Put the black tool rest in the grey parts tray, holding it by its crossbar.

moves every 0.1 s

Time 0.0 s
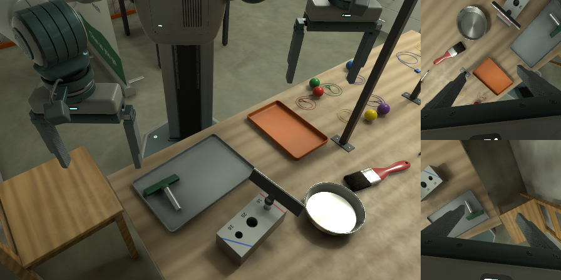C547 R449616343500600500400500500128e394559408 L563602393500600500400500500128e607520466

R499499501500500500494 L499499501
R507502503499500498500
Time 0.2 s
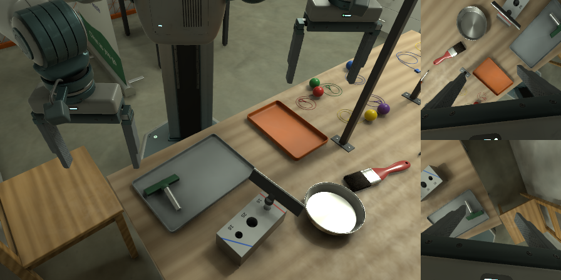C547 R449616343500600500400500500122e394559408 L563602393500600500400500500128e607520466

R520507505498499494490
R538514508497497489500
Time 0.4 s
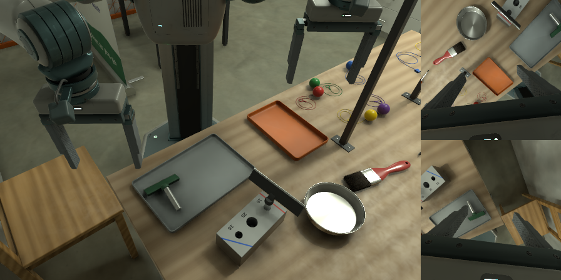C547 R452617344503600499400503500112e394560408 L563602393500600500400500500128e607520466

R554519511496496484488
R565523513495495481500
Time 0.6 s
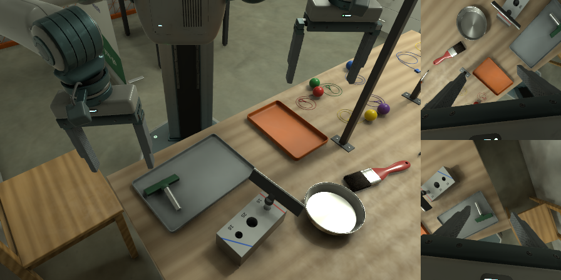C547 R461620345511599497401511497100e394563407 L563602393500600500400500500128e607520466

R571526514495495478488
R572526514495495477500
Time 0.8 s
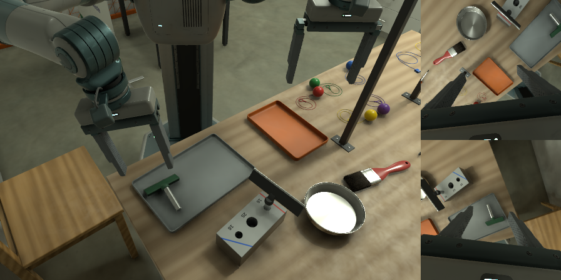C547 R472624347522598495402521494088e393567406 L563602393500600500400500500128e607520466

R571526513494495475488
R569525513494494475500e498542495
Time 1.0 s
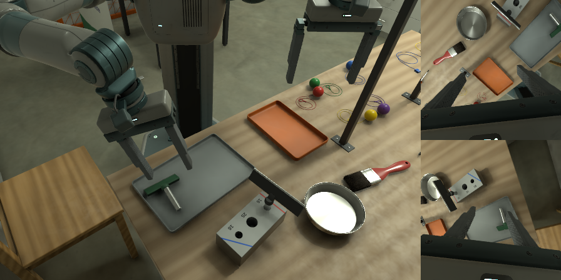C547 R483629348534594493406533490076e393573405 L563602393500600500400500500128e607520466

R565524512494494474487e496543497
R561522511494494474500e496547498
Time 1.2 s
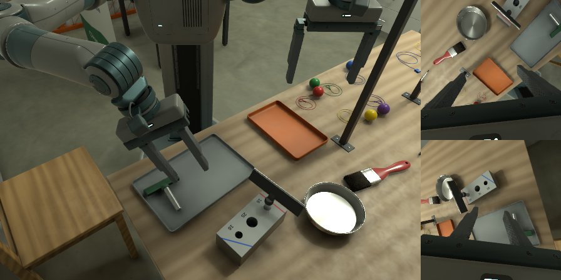C547 R493633350546588491411544486063e393579405 L563602393500600500400500500128e607520465

R556521510494494474489
R552520508493495474500
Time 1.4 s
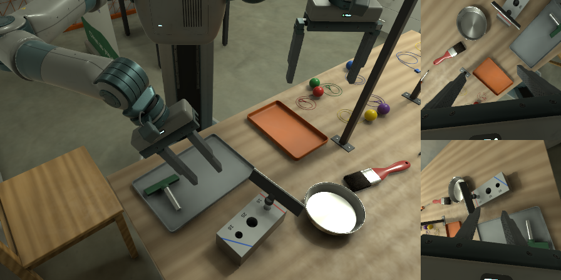C547 R500635351554583490417553483052e392586404 L563602393500600500400500500128e607520466

R548519508493495474500
R543518506493495474500
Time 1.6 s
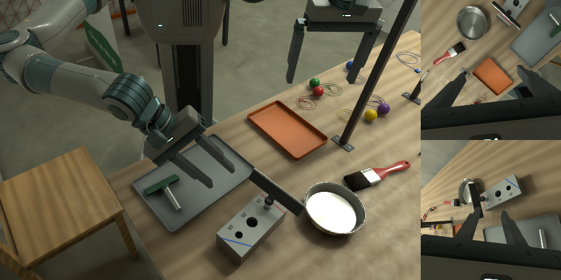C547 R510639352568573489427565478052e392594405 L563602393500600500400500500128e607520465

R539516506494494474500
R533515505494494474500
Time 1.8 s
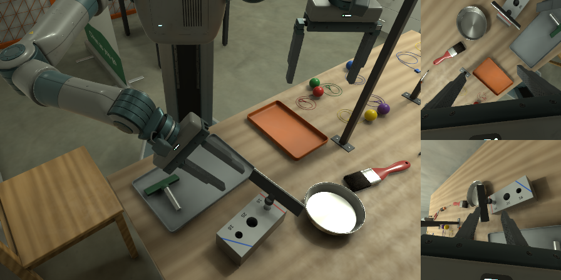C547 R516642353577563489437573473052e392603406 L563602393500600500400500500128e607520465

R529514504494494474500
R522512502494496477500
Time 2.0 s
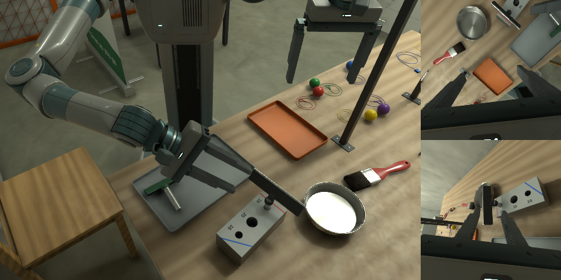C547 R521644354585551491448580469052e392613407 L563602393500600500400500500128e607520465

R516510501494497480500
R510506501496498486500
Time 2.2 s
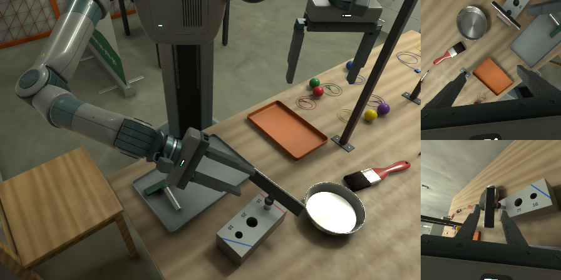C547 R523645354589544491456583466052e393622410 L563602393500600500400500500128e607520465

hold
R502500501499499496500
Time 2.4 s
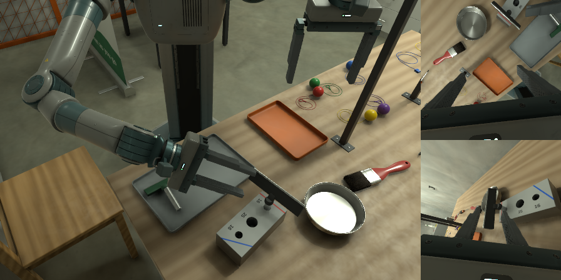C547 R524646353592538491461585464052e394627411 L563602393500600500400500500128e607520465

hold
hold
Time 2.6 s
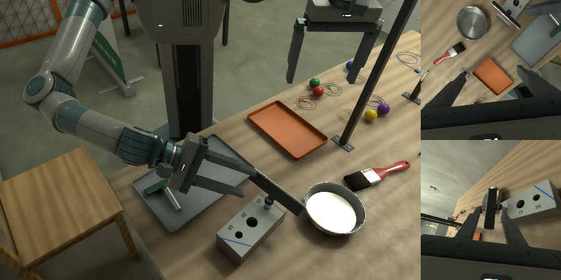C547 R524646353592537491462585464052e395628412 L563602393500600500400500500128e607520465

hold
R501500502
R510505504
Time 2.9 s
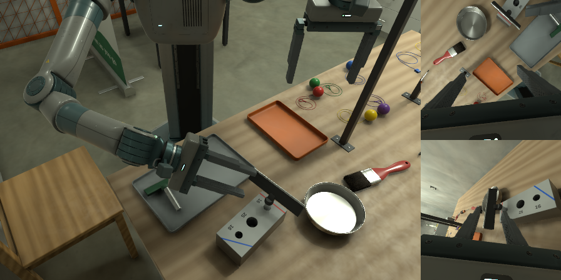C547 R524646353592537491462585464052e395628412 L563602393500600500400500500128e607520465

R521511507500499500500
R530517510
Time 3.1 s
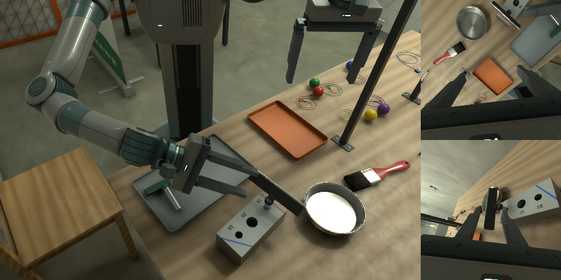C547 R527648354592537491462585464052e397629412 L563602393500600500400500500128e607520465

R533518511
R528515510
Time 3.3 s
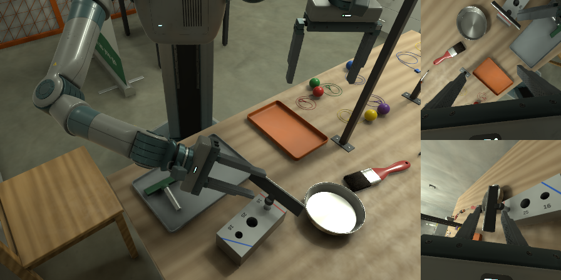C547 R532651356592537492463585464052e401630412 L563602393500600500400500500128e607520465

R520511508
hold
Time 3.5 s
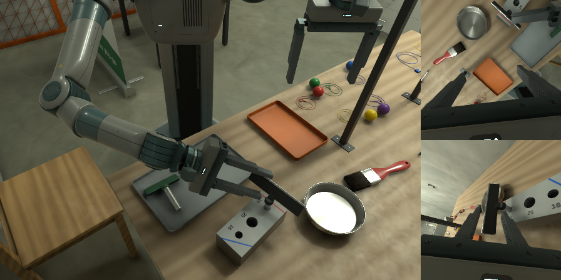C547 R536653357592537492463585464052e404631412 L564602393500600500400500500128e607520465

R505502504
hold
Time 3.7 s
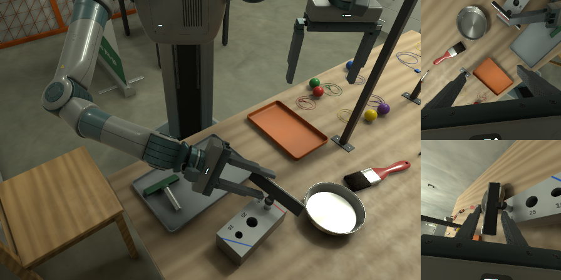C547 R537654357592537492463585464052e405632412 L563602393500600500400500500128e607520465

R500499501500500500460
R499499501500500500460
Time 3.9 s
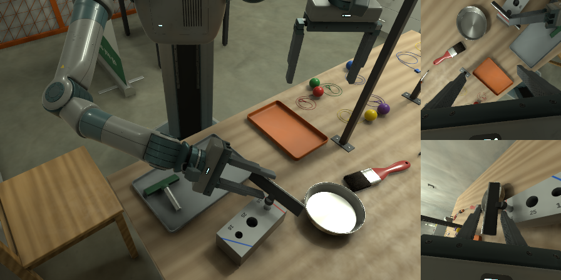C547 R537654357592537492463585464035e405632412 L563602393500600500400500500128e607520465

R499499501500500500466
hold
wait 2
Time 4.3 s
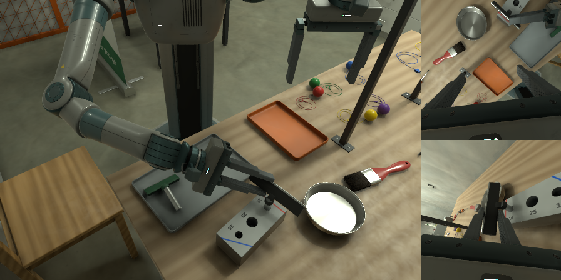C547 R537654357592537492462585464034e405632412 L563602393500600500400500500128e607520465

hold
hold
R498498502
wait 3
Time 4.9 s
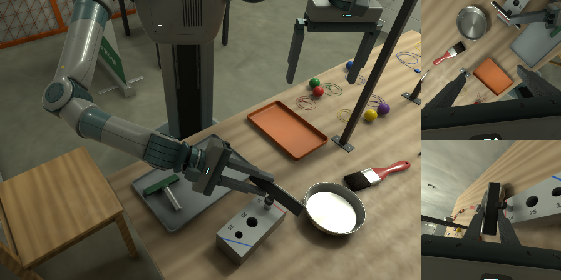C547 R537654357593537492463585464034e405632412 L563602393500600500400500500128e607520465

R498482502
R498466502e496479491
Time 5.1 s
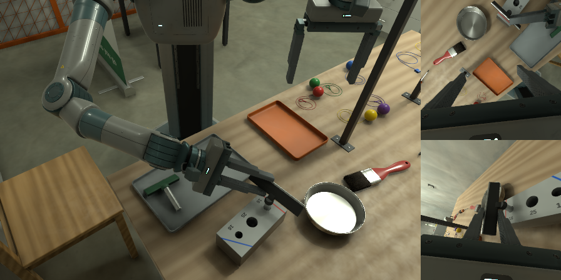C547 R537653357592537492462585464034e405632412 L564603393500600500400500500128e607520465

R498445502e495466486
R498435502499500500500e494459485
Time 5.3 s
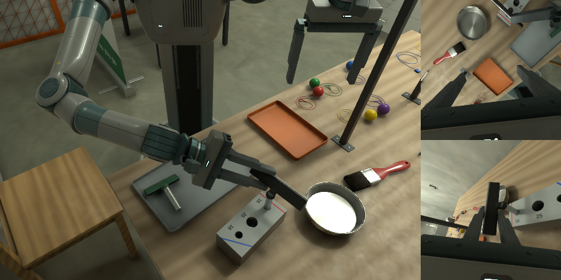C547 R537645357592537492462585464034e404627410 L563602393500600500400500500128e607520465

R496444504497500503500
R494461507494500507500
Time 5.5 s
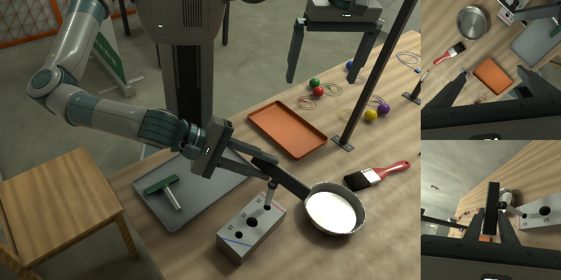C547 R537638358592538492461585463034e402620407 L563602393500600500400500500128e607520466

R490479513489499511500
R486491518486499515500
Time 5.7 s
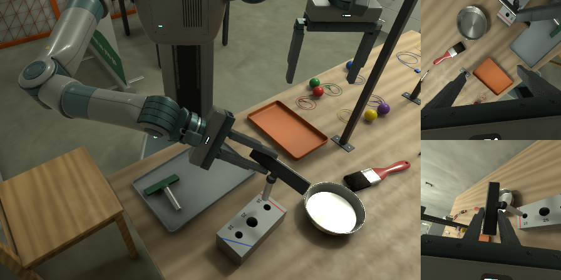C547 R536633359589544489455579458034e401613406 L563602393500600500400500500128e607520466

R481498524485499517500
R477502529484499519500
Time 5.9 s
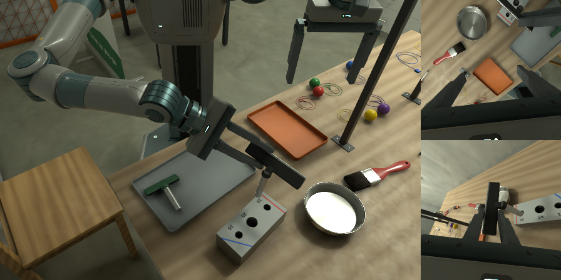C547 R533633363584552486448571452034e398606405 L563602393500600500400500500128e607520466

R473507535484499520500
R471511539484499520500
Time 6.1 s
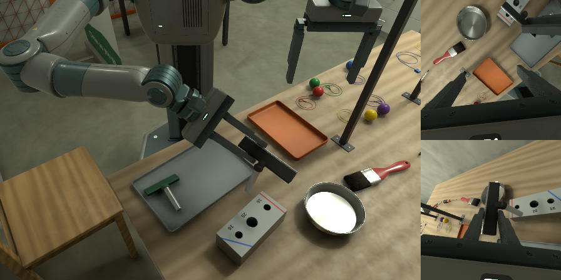C547 R530634367580558482443563448034e395599404 L563602393500600500400500500128e607520466

R468515541484499520500
R467518543484499520500
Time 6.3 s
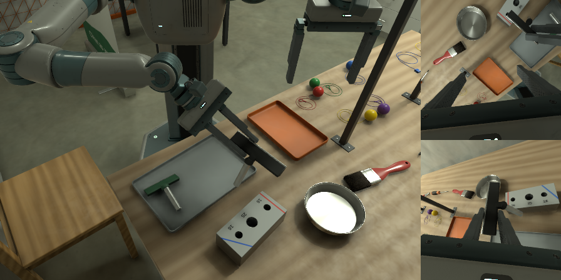C547 R524637374571566476435549442034e393594404 L563602393500600500400500500128e607520466

R467521543484499520500
R467525543484499520500
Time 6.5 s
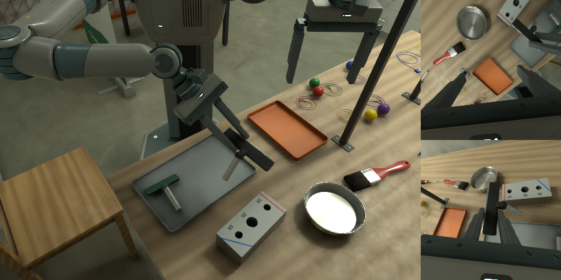C547 R519641381564571470430536438034e392591405 L563602393500600500400500500128e607520465

R468529542484499520500
R469532540484499520500
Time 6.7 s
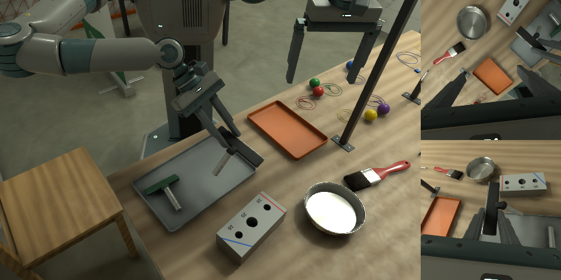C547 R516644386558574466428527436034e392589404 L563602393500600500400500500128e607520465

R471534536484500520500
R473537532484500520500
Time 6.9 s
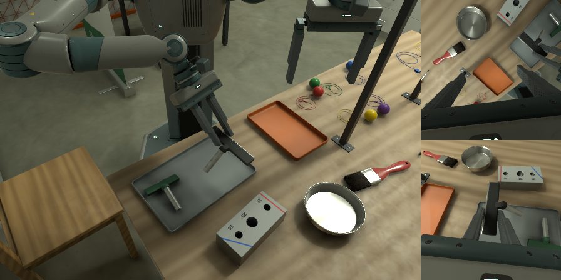C547 R510651393548577458426510434034e395589404 L563602393500600500400500500128e607520465

R476540527484499520500
R480541521484499520500e544506495 Le499501496
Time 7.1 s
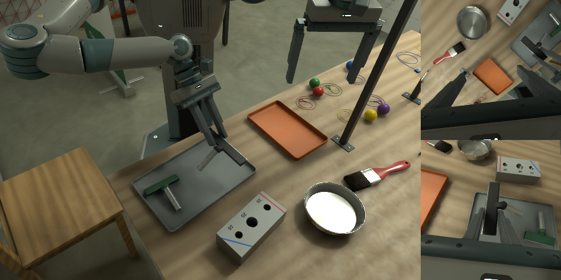C547 R508656396542578453425500434034e400590403 L563602393500600500400500500128e607520465

R485538514486499518500e544508497
R490531509488500515500
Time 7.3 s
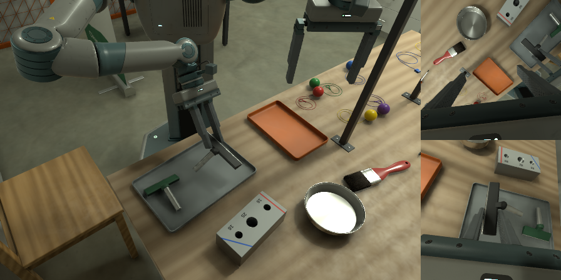C547 R505664399532578446427484434034e406591402 L563602393500600500400500500128e607520465

R494520505
R496510503496500505500
